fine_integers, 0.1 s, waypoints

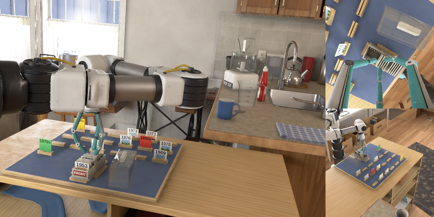R 283 -445 86, 2 -3 -100, -69 72 -4, 28, tips 0 -17 199, 19 11 200, -19 11 200. Base. Camera -772 -22 561, 80 -54 -27, -54 -84 8
28327,-44481,8569,-11716,29078,-578,2750,0,-1664,19925,1879,1091,19979,-1934,1068,19962,0,0,0

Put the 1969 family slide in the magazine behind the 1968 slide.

27365,-49328,11494,-11675,28999,-531,2111,0,-1636,19897,1522,888,19977,-1509,854,19955,2,4,1
